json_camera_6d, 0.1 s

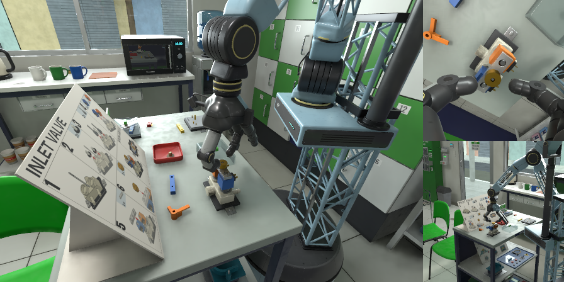R 29 49 535, -2 86 51, 58 -40 71, 42, tips 0 -34 158, 30 117 163, 0 31 160, -30 119 162. Camera 427, 2 -86 -50
{"arm": {"position": [0.029, 0.049, 0.535], "rotation": [-0.812, -0.308, 0.495, 0.583, -0.401, 0.707], "gripper": 0.042, "thumb": [0.000, -0.034, 0.158], "index": [0.030, 0.117, 0.163], "middle": [0.000, 0.031, 0.160], "ring": [-0.030, 0.119, 0.162]}}

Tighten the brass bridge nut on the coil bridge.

{"arm": {"position": [0.029, 0.037, 0.529], "rotation": [-0.893, -0.242, 0.378, 0.449, -0.444, 0.775], "gripper": 0.057, "thumb": [0.000, -0.042, 0.167], "index": [0.030, 0.124, 0.157], "middle": [0.000, 0.040, 0.169], "ring": [-0.030, 0.124, 0.158]}}
